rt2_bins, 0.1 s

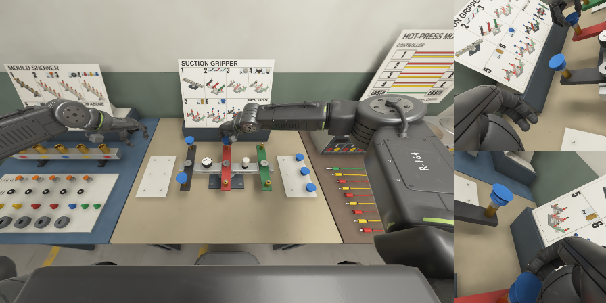R 562 4 158, 1 2 -100, 70 71 2, 24, tips 13 20 104, 20 57 105, 5 57 105, -8 36 47, -18 35 42. L 508 331 221, 0 0 -100, -77 64 0, 40, tips 13 -13 105, 20 -66 106, 5 -66 106, -8 -33 56, -18 -33 50. Base. Head 0 52. Camera 130 2 641, 61 0 -79, 0 -100 0

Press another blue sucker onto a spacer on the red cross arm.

0 128 128 128 128 128 128 163 128 126 128 128 130 128 128 130 128 128 128 128 128 128 128 128 128 128 128 128 128 127 128 128 128 128 128 128 128 128 128 128 128 128 128 128 128 128 128 128 128 128
